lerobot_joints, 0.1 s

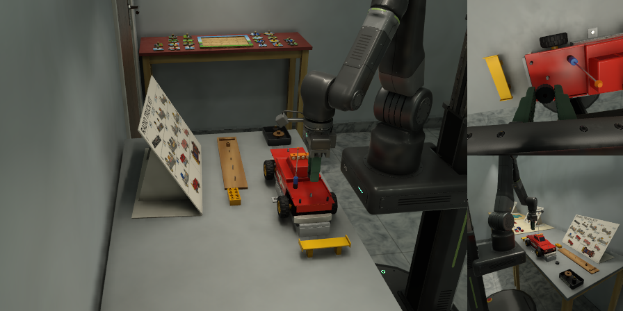R joints -38 22 120 0 39 -137, 336 132 160, 0 0 -100, -9 -100 0, 27. Torso joints 446. Base. Camera 673 1165 776, -11 -88 -47, -99 13 0
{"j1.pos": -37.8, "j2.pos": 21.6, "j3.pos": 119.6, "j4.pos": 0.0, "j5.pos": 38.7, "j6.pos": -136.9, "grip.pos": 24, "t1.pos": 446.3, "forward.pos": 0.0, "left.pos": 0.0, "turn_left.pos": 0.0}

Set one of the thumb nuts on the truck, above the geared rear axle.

{"j1.pos": -37.3, "j2.pos": 22.9, "j3.pos": 120.8, "j4.pos": 0.0, "j5.pos": 36.0, "j6.pos": -140.9, "grip.pos": 19, "t1.pos": 446.4, "forward.pos": 0.0, "left.pos": -0.1, "turn_left.pos": 0.0}
